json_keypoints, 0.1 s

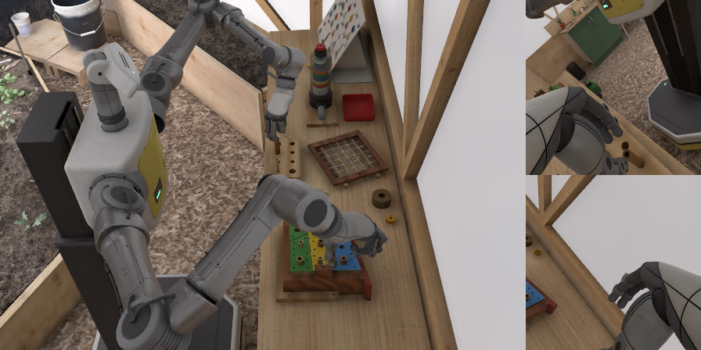R 612 -383 342, 0 0 -100, 94 34 0, 66, tips 12 10 134, 25 92 135, 7 92 135, -11 43 71. L 442 294 117, 0 0 -100, 34 94 0, 28, tips 15 -29 134, 26 -72 136, 7 -73 135, -11 -44 71. Base. Camera 517 -1117 1268, -7 73 -69, 100 3 -7
{"right": {"points": [612.7, -383.4, 462.4, 572.3, -397.7, 342.4, 652.5, -368.2, 342.3], "thumb": [12.0, 10.1, 133.8], "index": [25.2, 91.8, 135.4], "middle": [6.7, 91.8, 135.0], "ring": [-10.9, 43.5, 71.1]}, "left": {"points": [441.0, 294.1, 237.3, 449.6, 316.7, 117.4, 433.6, 271.9, 117.2], "thumb": [14.9, -28.6, 134.4], "index": [26.0, -72.3, 135.9], "middle": [6.7, -72.5, 135.3], "ring": [-10.6, -43.7, 71.1]}, "base": [0.0, 0.0, 0.000]}

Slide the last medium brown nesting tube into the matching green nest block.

{"right": {"points": [612.3, -383.3, 462.6, 571.8, -397.7, 342.6, 652.3, -368.1, 342.5], "thumb": [11.5, 9.8, 133.8], "middle": [6.7, 92.0, 135.0], "ring": [-10.9, 43.6, 70.8]}, "left": {"points": [441.1, 293.2, 223.2, 449.7, 315.5, 103.3, 433.8, 271.1, 103.1], "thumb": [15.1, -28.5, 134.4], "index": [26.0, -72.3, 135.8], "middle": [6.6, -72.9, 135.3]}, "base": [-0.1, 0.2, 0.000]}
